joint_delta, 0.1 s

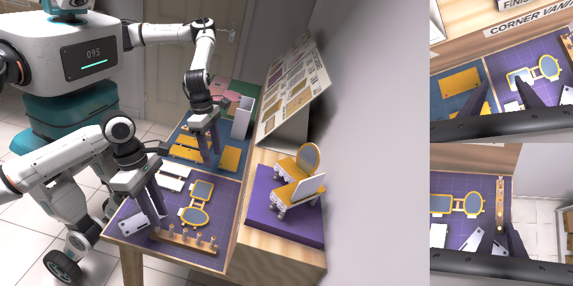R joints 58 45 -53 113 -125 95 50, 517 -208 896, 39 3 -92, 8 -100 0, 26. L joints 104 21 -107 95 -97 71 74, 546 65 914, 35 0 -94, -2 -100 -1, 67. Torso joints 327. Base. Camera 734 -554 1441, -24 77 -59, 91 40 15

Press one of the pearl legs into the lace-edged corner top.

R475500486500475475505500 B500500500
